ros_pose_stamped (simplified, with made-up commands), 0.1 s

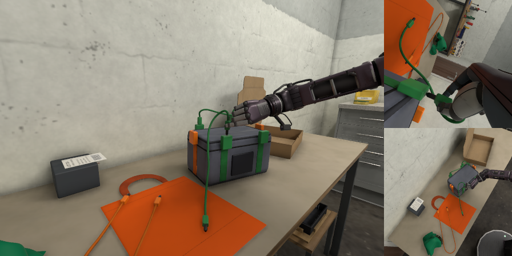R 428 -511 199, 90 -14 -41, 17 98 4, 2, tips 12 29 104, 13 50 106, 5 37 53, -9 36 47, -18 35 43. Base. Camera 352 44 314, 32 -92 -22, -94 -33 1
pose: {position: {x: 0.4284, y: -0.5109, z: 0.1989}, orientation: {x: 0.082, y: 0.834, z: -0.029, w: 0.544}}
gripper: {position: 0.0024}
thumb: {thumb_x: 0.0122, thumb_y: 0.0289, thumb_z: 0.1045}
index: {index_x: 0.0130, index_y: 0.0503, index_z: 0.1057}
middle: {middle_x: 0.0054, middle_y: 0.0374, middle_z: 0.0527}
ring: {ring_x: -0.0087, ring_y: 0.0361, ring_z: 0.0472}
little: {little_x: -0.0183, little_y: 0.0350, little_z: 0.0429}
base: {forward: 0.0000, left: 0.0000, turn_left: 0.000}

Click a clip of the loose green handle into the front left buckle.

pose: {position: {x: 0.4291, y: -0.5109, z: 0.1924}, orientation: {x: 0.082, y: 0.834, z: -0.030, w: 0.544}}
gripper: {position: 0.0000}
thumb: {thumb_x: 0.0138, thumb_y: 0.0420, thumb_z: 0.1004}
index: {index_x: 0.0157, index_y: 0.0371, index_z: 0.1009}
ring: {ring_x: -0.0090, ring_y: 0.0355, ring_z: 0.0469}
little: {little_x: -0.0180, little_y: 0.0350, little_z: 0.0428}
base: {forward: 0.0001, left: 0.0000, turn_left: 0.000}
